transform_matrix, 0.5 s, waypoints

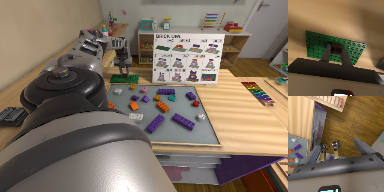R 495 -220 340, 0 0 -100, 0 -100 0, 110. L 304 724 26, 0 0 -100, 84 -54 0, 30. Base. Head 60 43. Camera 81 72 454, 36 63 -68, 87 -50 0
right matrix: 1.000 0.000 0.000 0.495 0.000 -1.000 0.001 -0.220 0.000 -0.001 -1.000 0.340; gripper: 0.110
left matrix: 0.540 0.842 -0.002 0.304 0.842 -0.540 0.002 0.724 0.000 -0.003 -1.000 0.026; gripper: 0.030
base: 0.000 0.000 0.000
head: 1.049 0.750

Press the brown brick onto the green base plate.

left matrix: 0.541 0.841 -0.001 0.303 0.841 -0.541 0.003 0.723 0.002 -0.003 -1.000 0.025; gripper: 0.045
